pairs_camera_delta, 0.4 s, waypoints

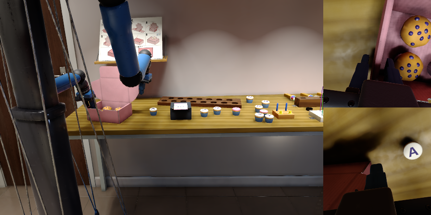R -122 -95 1430, -12 88 45, 93 26 -26, 0. L -425 8 1416, 14 81 57, 94 6 -32, 30. Base. Camera 493, -4 -95 -31

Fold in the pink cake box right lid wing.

R: position x=-1 y=+1 z=-2 | L: position x=-1 y=+0 z=+0 grip=-30 | base forward=+0 left=+0 turn_left=+0.0
